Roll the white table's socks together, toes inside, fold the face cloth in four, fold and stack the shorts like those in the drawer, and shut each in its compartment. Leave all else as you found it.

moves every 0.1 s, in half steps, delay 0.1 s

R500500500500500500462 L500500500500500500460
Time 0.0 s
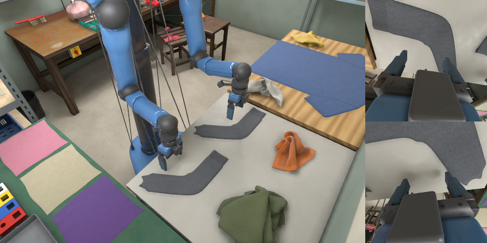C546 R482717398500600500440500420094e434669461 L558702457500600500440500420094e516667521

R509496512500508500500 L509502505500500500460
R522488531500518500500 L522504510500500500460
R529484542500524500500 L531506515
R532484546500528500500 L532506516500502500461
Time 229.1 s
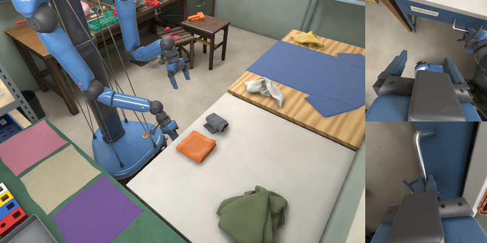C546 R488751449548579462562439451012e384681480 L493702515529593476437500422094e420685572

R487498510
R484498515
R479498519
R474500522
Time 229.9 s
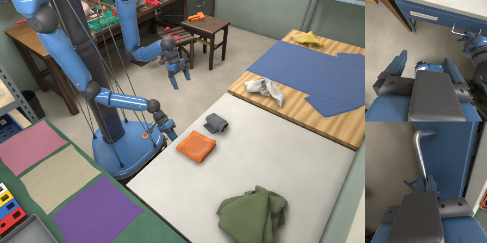C546 R484751452549578461561437451012e379683481 L494702515529593477437500422094e420685572

R450500540
R452500539
R452500539
R452500539
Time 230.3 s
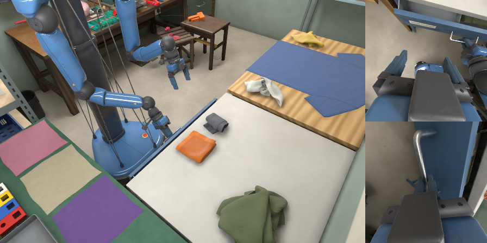C546 R476751458549578461561437451012e371684483 L493702515529593477437500422094e420685572

R450500540
R450500540
R450500540
R452500539
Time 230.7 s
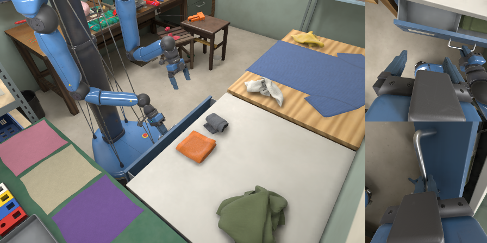C546 R469751464549578461561437451012e364685483 L493702515529593477437500422094e420685572

R452500539
R452500539
R452500539502500503500
R452500539
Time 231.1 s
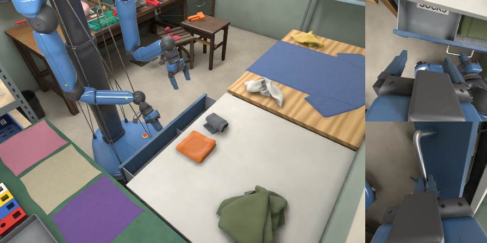C546 R462751470549578461561437451012e357685483 L493702515529593477437500422094e420685572

R452500539
R452500539
R452500539
R453500538
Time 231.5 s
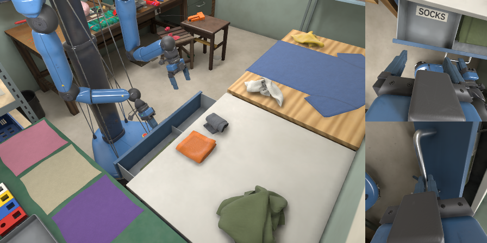C546 R455751475549578461561437451012e351684482 L493702515529593477437500422094e420685572

R453500538
R453500538
R460500533
R471500522
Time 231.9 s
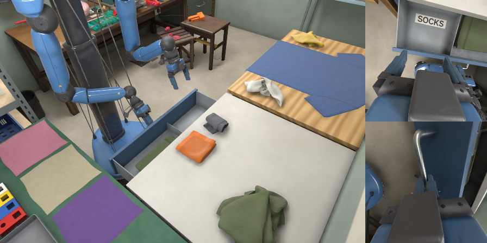C546 R448751481549578460561437451012e347684479 L493702515529593477437500422094e420685572

hold
hold
hold
R481502514504500505500
R478502517507500510500
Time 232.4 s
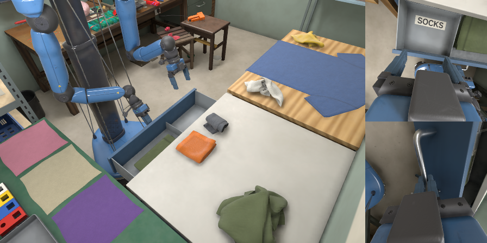C546 R447751482549578461561437451012e346684479 L493702515529593477437500422094e420685572

R474502519510500510500
R473502521510500510500
R473502521510500510500
R473502521510500510500
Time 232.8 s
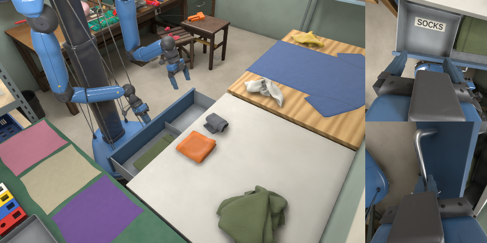C546 R445751484544582464564443449012e346684478 L493702515529593477437500422094e420685572

R474502519510500510500
R474502519510500510500
R473502521510500510500
R473502521511500512500
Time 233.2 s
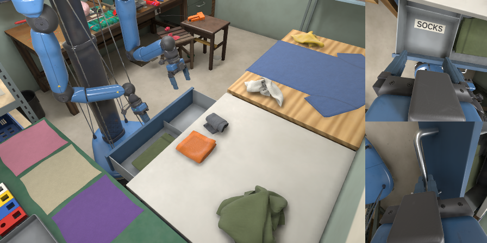C546 R443751485540586468567449446012e345684479 L493702515529593477437500422094e420685572

R473502521511500512500
R474502519510500510500
R473504521509500508500
R473502521509500508500
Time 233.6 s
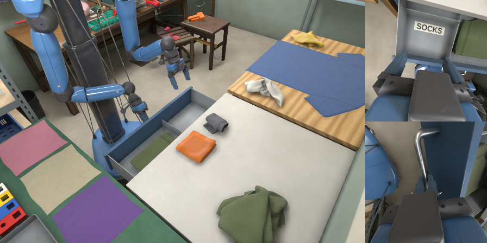C546 R440751487535589472570455444012e345684479 L493702515529593477437500422094e420685572

R473502521510500510500
R474504519510500510500
R473504521510500510500
R473504521510500510500
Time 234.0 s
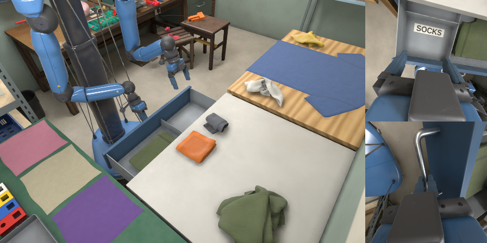C546 R438751489531592475572460443012e345684479 L493702515529593477437500422094e420685572

R473504521510500510500
R473504521510500510500
R473504521510500510500
R473504521510500510500
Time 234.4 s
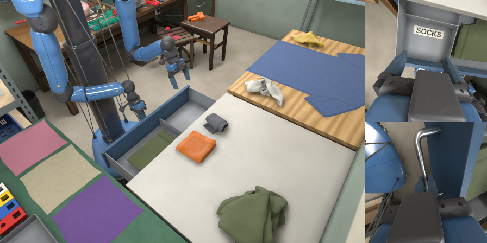C546 R436751491526594479573466441012e345684479 L493702515529593477437500422094e420685572

R474504519510500510500
R474504519
R474504519505500506500
R473504521505500506500
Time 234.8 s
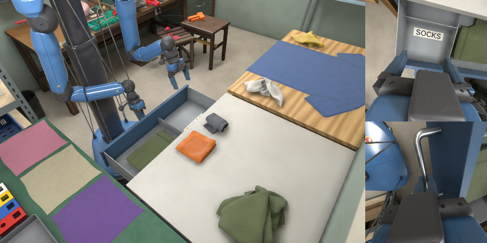C546 R434751493523595481574470440012e345684479 L493702515529593477437500422094e420685572

R473504521506500508500
R474504519
R474504519505500506500
R474504519505500506500
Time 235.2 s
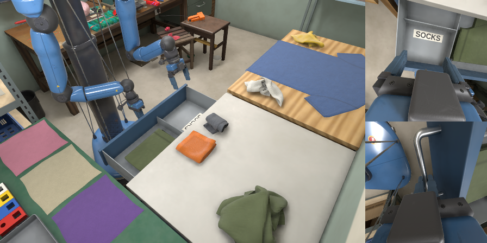C546 R432751494522596482575472440012e344683478 L493702515529593477437500422094e420685572

R474504519506500508500
R474504519
R474504519505500506500
R474504519505500506500
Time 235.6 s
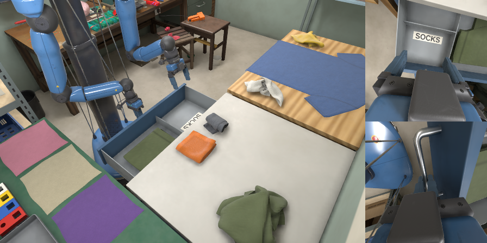C546 R430751496521596483575474440012e344683477 L493702515529593477437500422094e420685572

R474504519506500508500
R474504519
R474504519505500506500
R474504519
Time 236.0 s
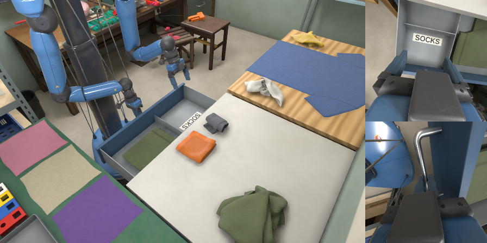C546 R428751498519597484576475439012e343683477 L493702515529593477437500422094e420685572

R478504517505500506500
hold
hold
L502498499
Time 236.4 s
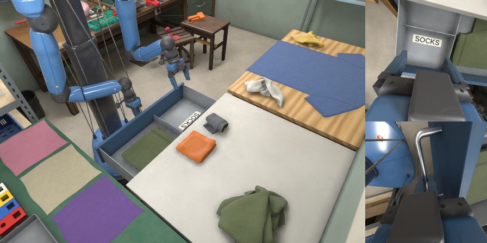C546 R427751499519597485576476439012e343683476 L493702515529593477437500422094e420685572

L519496476498504501500
L538494451496510505500
L550494440495512506500
L552494440496512505500
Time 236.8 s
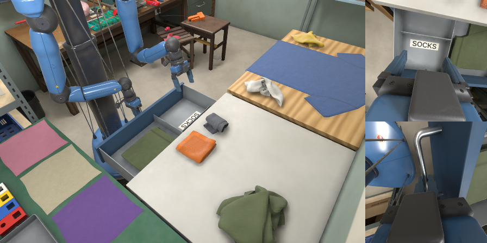C546 R426751499519597485576476439012e343683476 L499702507525593474433497425094e426685567

L548494441496512505500
L548494441496512505500
L548494441496512505500
L548494441495510506500
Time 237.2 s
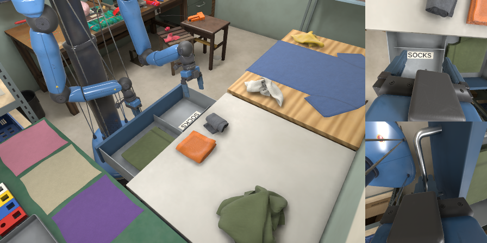C546 R426751499519597485576476439012e343683476 L511701493518594470427492432094e441682556

L548498441496506508500
L547502439499502508500
L547504439500500507500
L548504438500500507500
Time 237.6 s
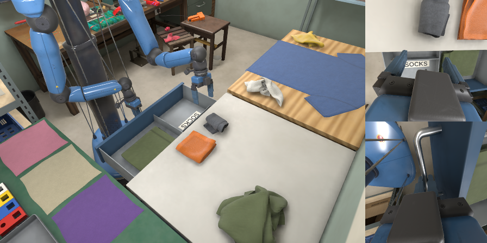C546 R426751499519597485576476439012e343683476 L522702479511594468425487435094e455676545

L548504438499502508500
L547504439499502508500
L547504439499500508500
L545502443500500507500
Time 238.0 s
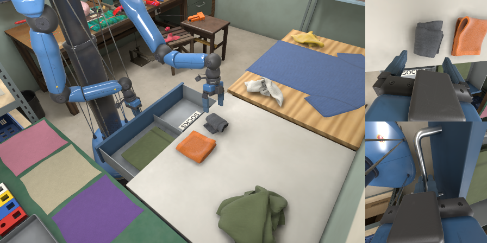C546 R426751499519597485576476439012e343683476 L534704465503595469426481436094e468665534

L527498467
L506496491498500501500
hold
hold
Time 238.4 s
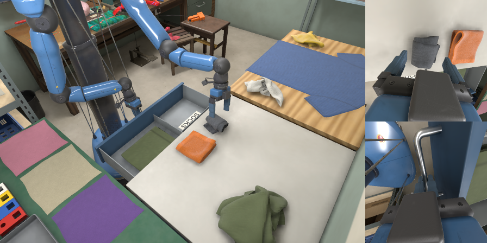C546 R426751499518597485576476439012e343683476 L539705458500595469426479436094e476655527

hold
hold
L496496505
hold
hold
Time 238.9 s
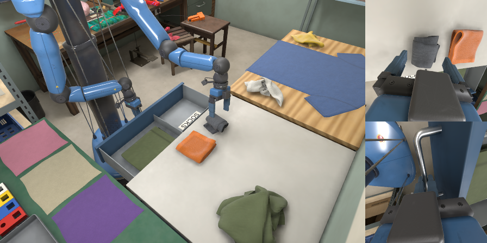C546 R426751499518597485576476439012e343683476 L539704459500595468426479436094e476655527

L497496502
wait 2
L496508501502500499500
L494520499503500498500
L494524499504500499500
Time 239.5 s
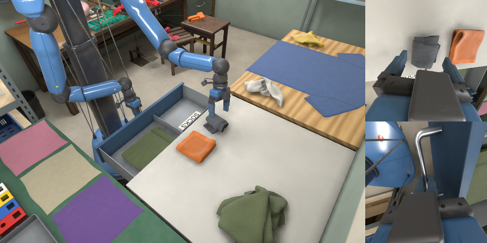C546 R426751499518597485576476439012e343683476 L538706458501595469426480436094e476655527

L494524499504500499500
L495522496504502499500
L495522496503502498500
L496522498502500499500
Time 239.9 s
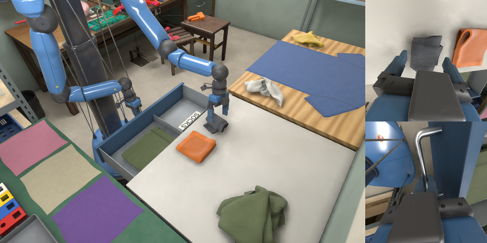C546 R426751499518597485576476439012e343683476 L538712457501596473425482436094e476654525

L496526501
L496526501
L496526501
L496514501
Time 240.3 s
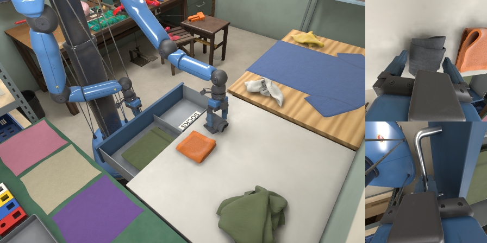C546 R426751499518597485576476439012e343683476 L537719456501596473426483435094e476653524

hold
hold
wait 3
L500496503500500500460
L498496501500500500460
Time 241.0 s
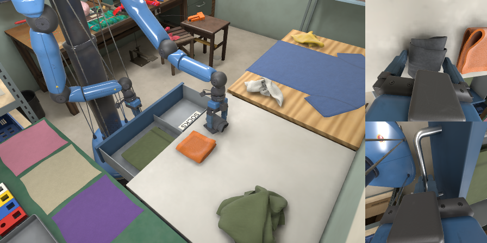C546 R426751499518597485576476439012e343683476 L537720456501596473426483435094e476653524

L497496502499500498460
L497496502499500498460
L498498504500500500490
L498496504500500500490
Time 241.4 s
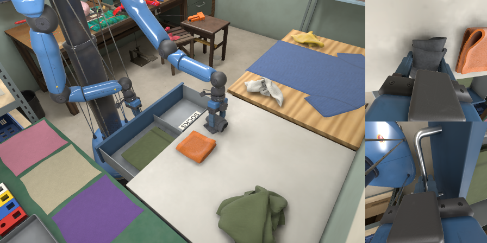C546 R426751499518597485576476439012e343683476 L537720456501596473425483436057e476653524

L497496502500500500490
L497498502500500500490
L498496501500500500490
L498496501500500500490
